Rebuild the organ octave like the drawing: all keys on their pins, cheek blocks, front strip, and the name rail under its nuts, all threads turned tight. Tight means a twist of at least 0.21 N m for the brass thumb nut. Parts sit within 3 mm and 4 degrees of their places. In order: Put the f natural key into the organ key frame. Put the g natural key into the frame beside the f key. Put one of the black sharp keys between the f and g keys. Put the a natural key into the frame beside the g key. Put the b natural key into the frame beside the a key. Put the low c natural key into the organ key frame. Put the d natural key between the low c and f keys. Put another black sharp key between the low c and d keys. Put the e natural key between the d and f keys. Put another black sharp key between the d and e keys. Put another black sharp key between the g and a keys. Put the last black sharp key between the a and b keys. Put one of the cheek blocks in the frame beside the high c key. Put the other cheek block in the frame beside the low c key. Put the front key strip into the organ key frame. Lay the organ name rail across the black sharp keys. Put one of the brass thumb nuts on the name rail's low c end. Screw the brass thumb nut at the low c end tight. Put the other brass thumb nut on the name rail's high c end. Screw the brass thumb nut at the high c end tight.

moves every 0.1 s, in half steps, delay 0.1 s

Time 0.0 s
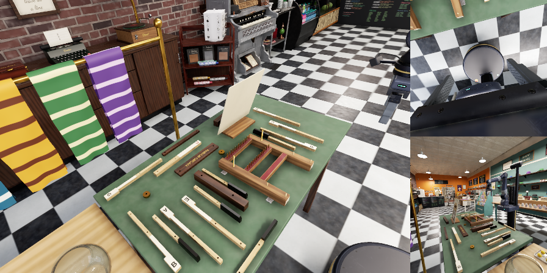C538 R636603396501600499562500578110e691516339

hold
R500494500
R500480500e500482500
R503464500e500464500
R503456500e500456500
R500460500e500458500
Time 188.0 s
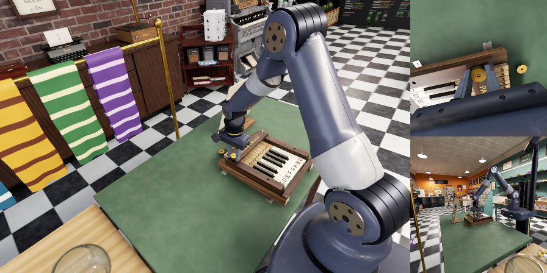C538 R519658410501600499430501572026e542530367

R502500498500608500500
R502500498500616500500
R502500498500618500500
R502500498500620500500
R502500498500618500500
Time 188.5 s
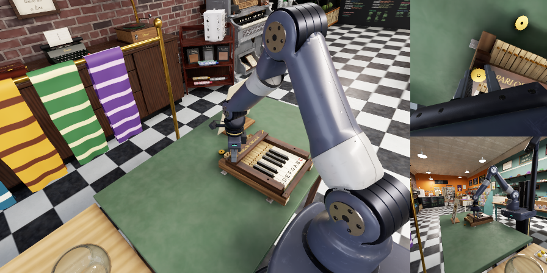C538 R519658410500600499531501595026e543530367

R502500498500618500500
R502500498500620500500
R502500498500616500500
R502500498500616500500
R502500498500618498500
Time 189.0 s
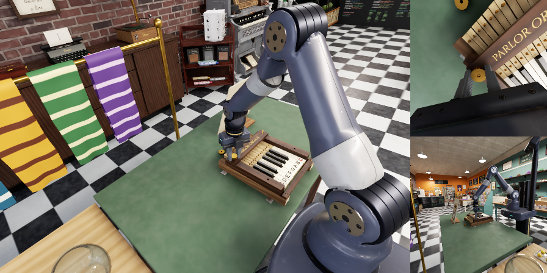C538 R519658410500600499599500514026e543530367

R502500498500620498500
R502500498500618500500
R502500498500616500500
R502500498500618500500
R502500498500618500500
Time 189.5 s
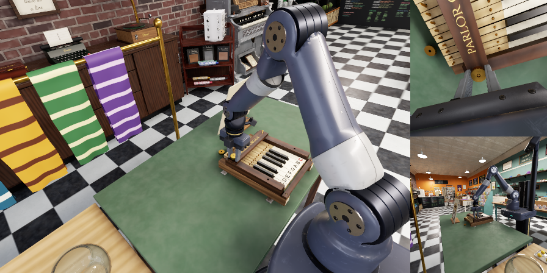C538 R519658410500600499556499417026e543530367

R502500498500620500500
R500500498500616500500
R500500498500616500500
R502500498500616500500
R502500498500596500500
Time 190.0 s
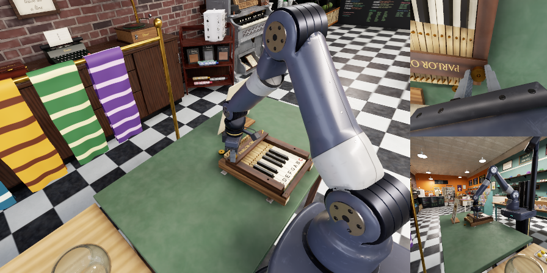C538 R519658410500600499450500413026e543530367

R502500498500572500500
R502500498500538500500
hold
R502500498500502500500
hold
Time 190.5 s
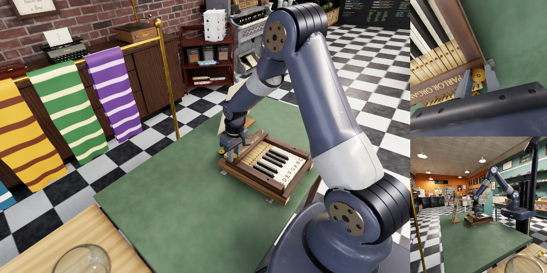C538 R519658410500600499424500435026e543530367

R502500498500494500510
R502500498500472500509
R500498500500444500500
R500498500500414500500
R500498500500392500500
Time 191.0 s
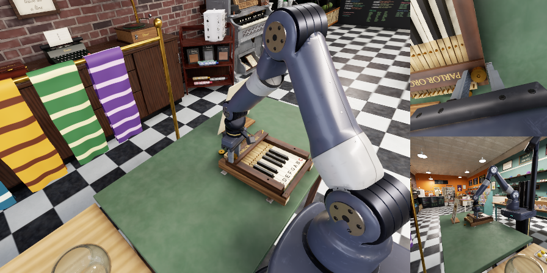C538 R519658410501600499455499410035e542530367

R500498500500384500500
R500498500500382500500
R502500498500382500500
R502500498500384500500
R502498500500382500500
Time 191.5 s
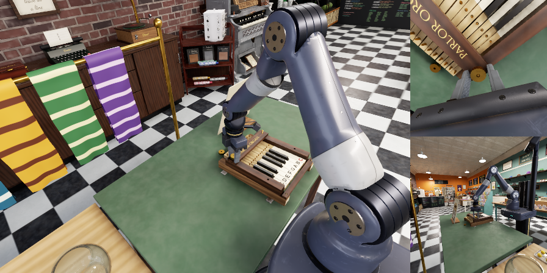C538 R519658410501600499561499420035e542530367

R500498500500382500500
R500500500500380500500
R502500498500380500500
R502498498498380500500
R500498500498384500500
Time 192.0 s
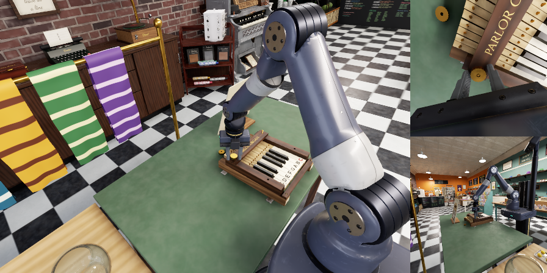C538 R519658410501600499598500521035e542530367

R500500500500384500500
R502500498500384500500
R502498498500382500500
R502498498500382500500
R502498498500382500500
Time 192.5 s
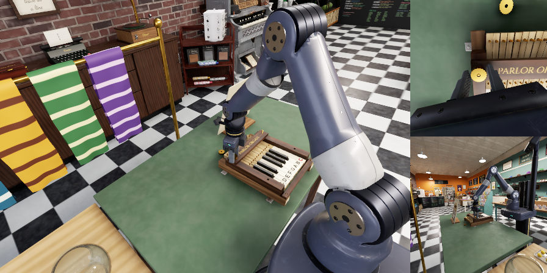C538 R519658410501600499525501597035e542530367

R500500500500380500500
R500500500500382500500
R500498500500388500500
R502498498500406500500
R502498498500432500483
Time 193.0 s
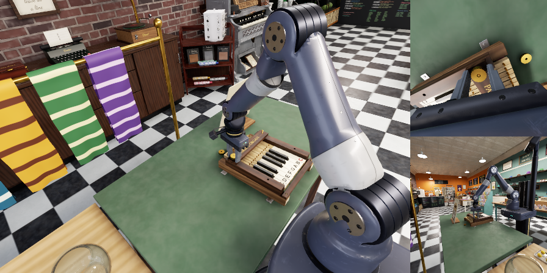C538 R519658410501600499428501570035e542530367

R502500498500488500500
R500500500500542500500
R502500498500584500500
R502500498500608500500
R502500498500618500500
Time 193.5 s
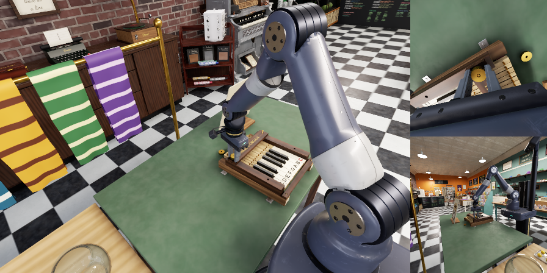C538 R519658410501600499464501593027e542530367

R502500498500620500500
R502500498500618500500
R502500498500618500500
R502500498500618500500
R502500498500618500500
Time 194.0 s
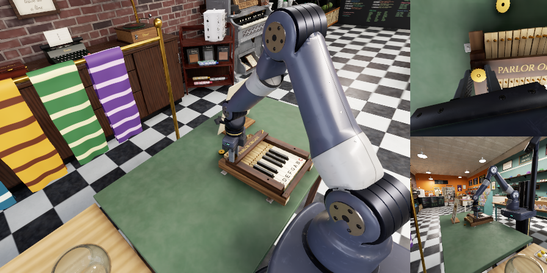C538 R519658410501600499569500572027e542530367

R502500498500618500500
R502500498500616500500
R502500498500620500500
R502500498500620500500
R502500498500618500500
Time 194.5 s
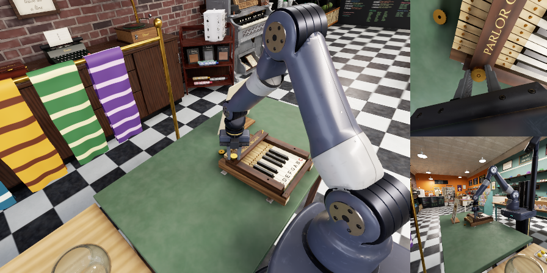C538 R519658410500600499595499469027e543530368

R502500498500618500500
R502500498500620500500
R502500498500618500500
R500500498500618500500
R500500498500618500500
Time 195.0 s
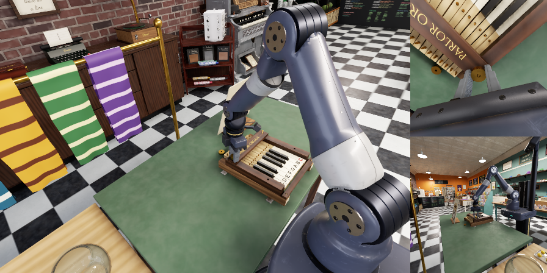C538 R519658410500600499514499401027e543530367

R500500498500618500500
R502500498500614500500
R502500498500594500500
R502500498500570500500
R502500498500540500500
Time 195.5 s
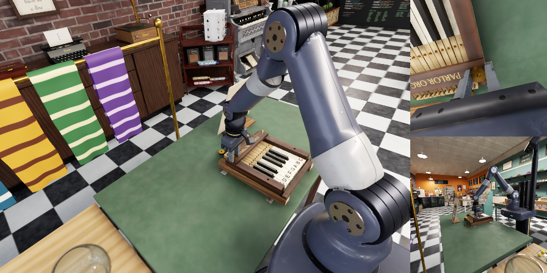C538 R519658410500600499428500431027e543530367

hold
hold
R502500498500472500510
R502500498500440500508
R500500498500412500500
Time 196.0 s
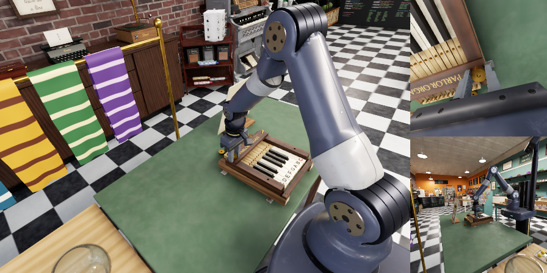C538 R520658410500600499439500421036e543530367

R500498500500392500500
R500498500500382500500
R502500500500384500500
R502500500500382500500
R500498500500382500500
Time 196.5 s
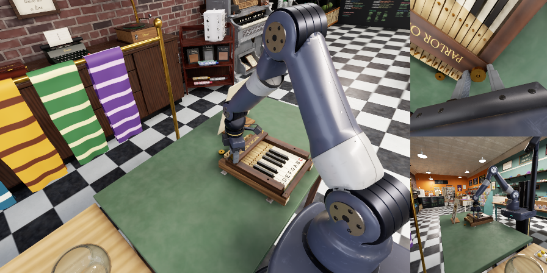C538 R519658410500600499541499409035e542530367

R500498500500382500500
R500500498500380500500
R502500498500382500500
R502498498500384500500
R502498500500382500500
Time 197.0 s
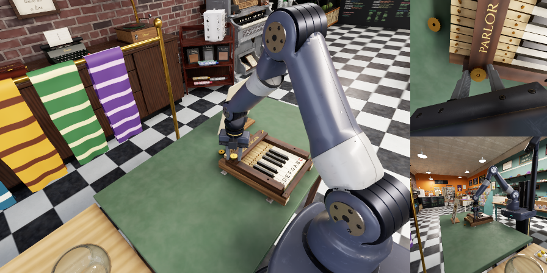C538 R519658410500600499600500498035e542530367

R500500500500382500500
R500500500500382500500
R500498498500384500500
R502498498500382500500
R502500500500382500500
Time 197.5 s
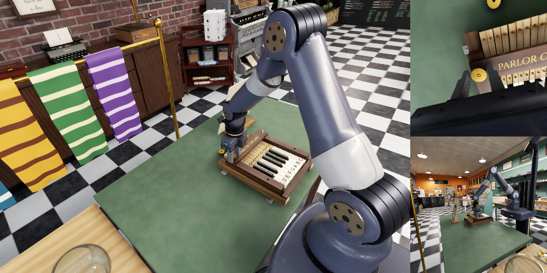C538 R519658410500600499545501589035e542530367

R502500500500384500500
R500498498500382500500
R500498498500382500500
R502500500500386500500
R502500500500404500500
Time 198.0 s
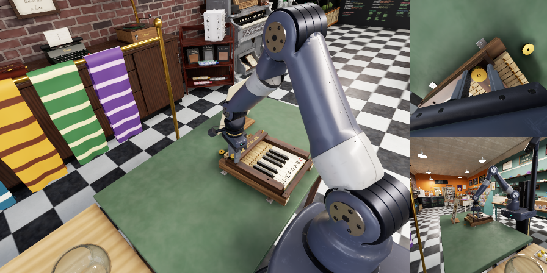C538 R519658410500600499441501580035e542530368

R500498498500432500483
R500498498500490500500
R502500500500544500500
R502500500500584500500
R502500498500608500500
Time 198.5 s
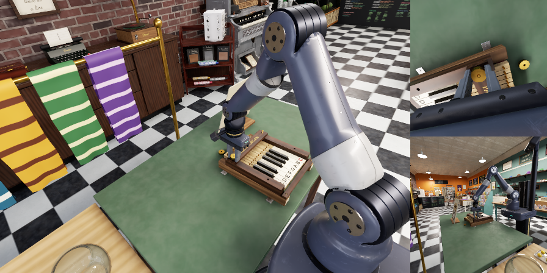C538 R519658410500600499445501583027e542530368

R502500498500618500500
R502500498500618500500
R502500498500618500500
R502500498500618500500
R502500498500616500500
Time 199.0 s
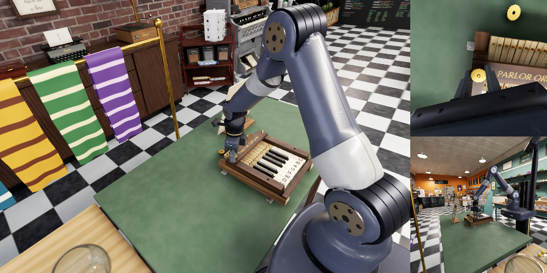C538 R519658410500600499551501586027e542530368

R502500498500620500500
R502500498500618500500
R502500496500618500500
R502500496500618500500
R502500496500618500500
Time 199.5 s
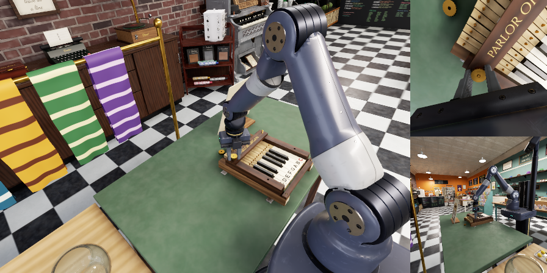C538 R519658410500600499600500492027e542530368

R502500496500618500500
R500500496500618500500
R500500496500620500500
R500500498500620500500
R500500498500618502500
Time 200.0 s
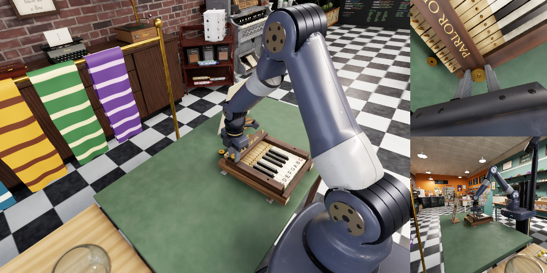C538 R519658410501600499535499406027e542530368

R500500498500618500500
R500500498500618500500
R500500498500614500500
R500500498500596500500
R500500498500574500500
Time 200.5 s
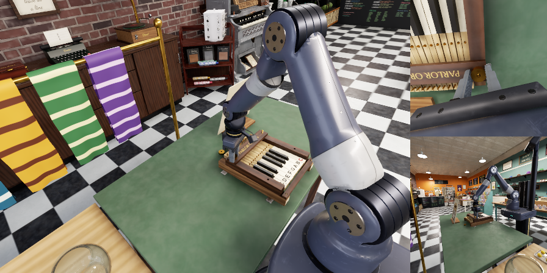C538 R519658410501600499437500422027e542530368

R500498500500468500500
hold
hold
hold
hold
R500498500500500500511
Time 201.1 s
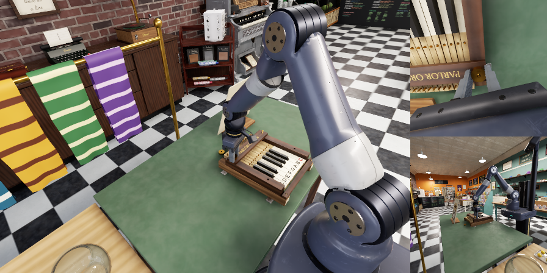C538 R519658410501600499449499414026e542530368

hold
hold
R502500498
R502492498
R502476498
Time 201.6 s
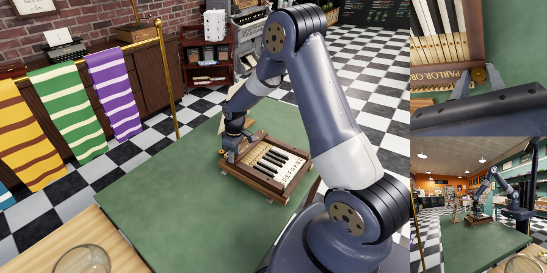C538 R519658410501600499449499414037e542530367

R500450502500496500503
R500422506500488500500
R495432520500464502500
R487474537500432502500
R483512551500412500500
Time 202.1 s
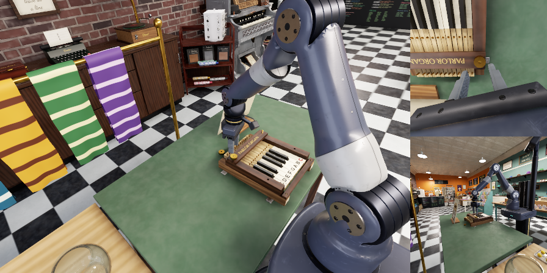C538 R518644413500600499467499406040e546525363

R482530555500404500500
R482534553500404500500
R482534553500404500500
R480534555502404500500
R480534555502404502500
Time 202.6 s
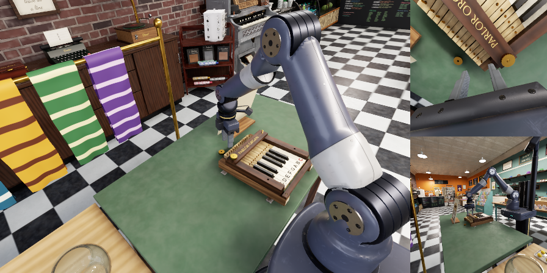C538 R513652429501600498554498416040e541537375

R483536549500408502500
R487538543500418500500
R490546533500438500500
R493556522502462500500
R497554510502480502500
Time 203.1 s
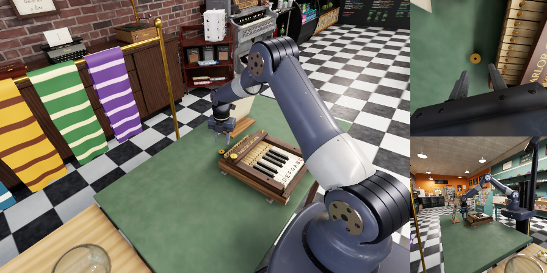C538 R508664441501600498596499473040e537552384

R500538502
R502520500
R502506498500500500500
hold
hold
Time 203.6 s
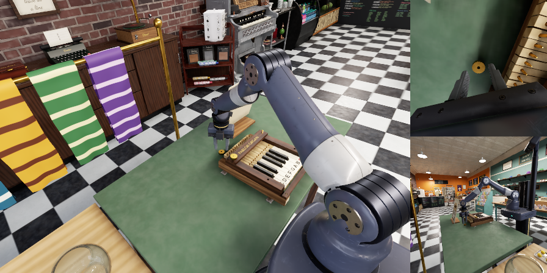C538 R508672441500600498598500479040e536556386

R500516498
R502532500
R502536500
R502528500502500500475
R500516498
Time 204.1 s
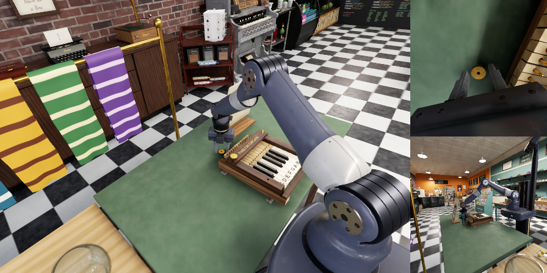C538 R508679442500600499598500479038e535561388

hold
hold
hold
hold
R502494498
R502480498
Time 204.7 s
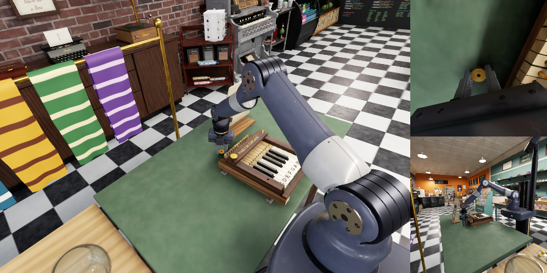C538 R508679441500600499598500479026e535561388

R502460500500498500500
R508432499500488500500
R518408497500472500500
R536412496500444500500
R552432495498416498500
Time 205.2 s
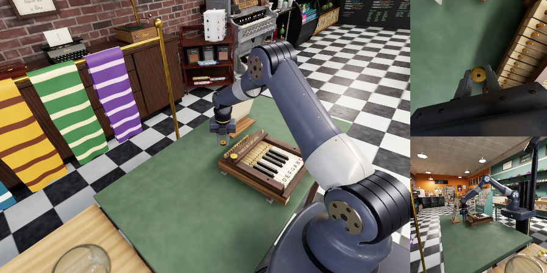C538 R512661441500600499600500502026e540548383

R561442494500402498500
R561448494500398500500
R561450494500400500500
R560450496500400500500
R560452498500396500500
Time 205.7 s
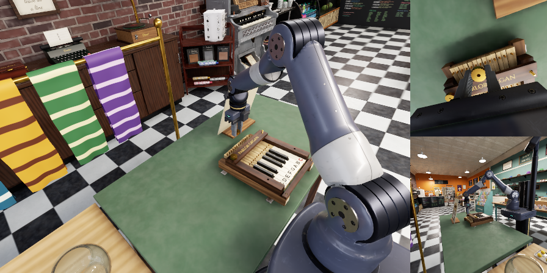C538 R529647440500600499556501583026e550536377

R558462502500398498500
R553474510500398498500
R547486515500398500500
R547494521500398500500
R547498521500398500500
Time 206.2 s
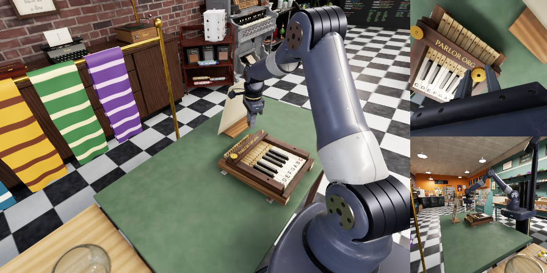C538 R543641444500600499464501593026e558533377

R545498521500398500500
R543498523502400500500
R541504521502406500500
R537510519500418500500
R527532512500440500500
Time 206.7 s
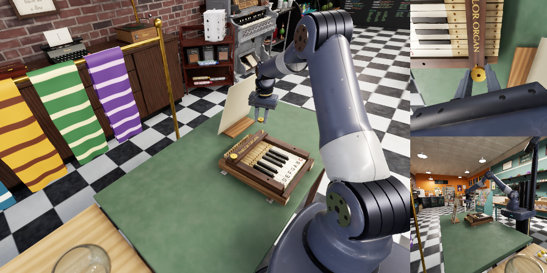C538 R554642450500600499405500530026e563536380

R516550507500464500500
R506546502502484500500
R502530498502494500500
R500514496
hold
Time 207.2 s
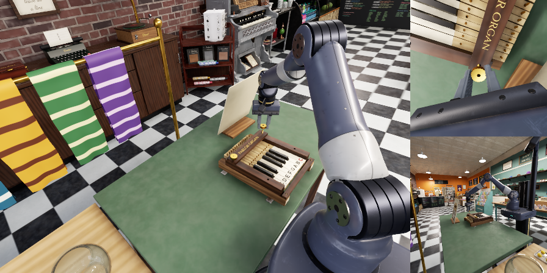C538 R556652451500600499401500513026e564541385

hold
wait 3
R500502498
R500506498
R500508498
R500510498
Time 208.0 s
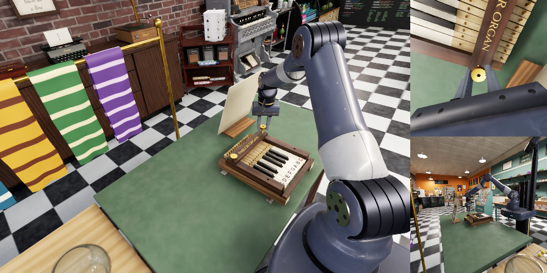C538 R556653451500600499401500513026e564542385

R500510498
R500510498
R500510498
R500510498
R502506498
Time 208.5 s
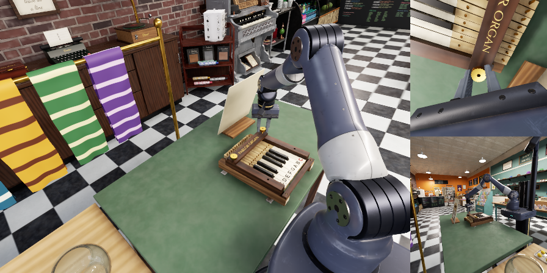C538 R556656451500600499401500513026e564544386

R502506498
R500504498500500500500
hold
hold
R500498498
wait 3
R500500498500528500500
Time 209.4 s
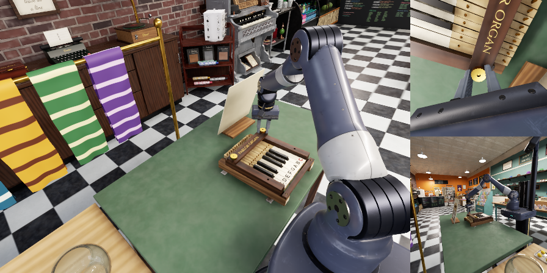C538 R556657451500600499401500513026e564544386

R500502498500558500500
R500502498500586500500
R500502498498606500500
R500502498498614500500
R500502498500618500500
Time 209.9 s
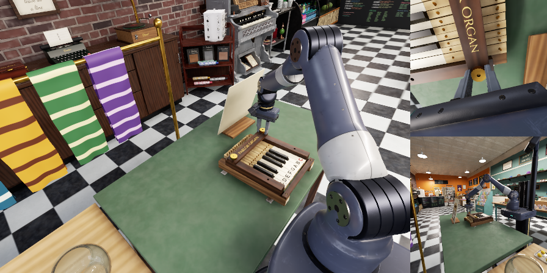C538 R556657451500600499434501575026e564544387

R500502498500618500500
R500502498500616500500
R500502498500616500500
R500502498498616500500
R500502498498620500500
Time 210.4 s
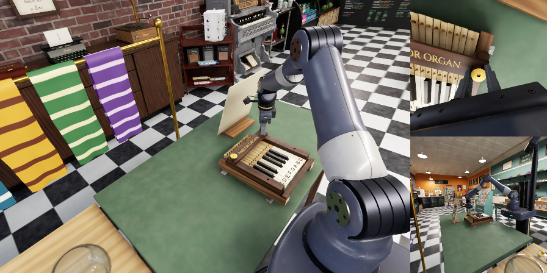C538 R556657451500600499537501593026e564544387

R500502498500620500500
R500502496500618500500
R500502496500618500500
R500502496500616500500
R500502496500618500500
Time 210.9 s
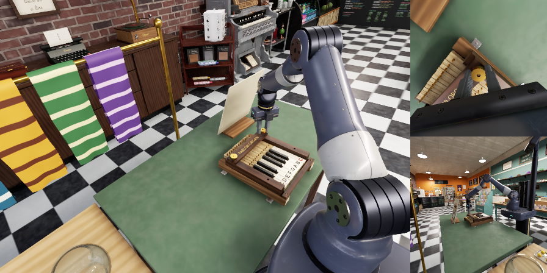C538 R556657451500600499600500506026e564544387

R500502496500616500500
R500502496500616500500
R500502496500618500500
R500502496500618500500
R498504498500616500500
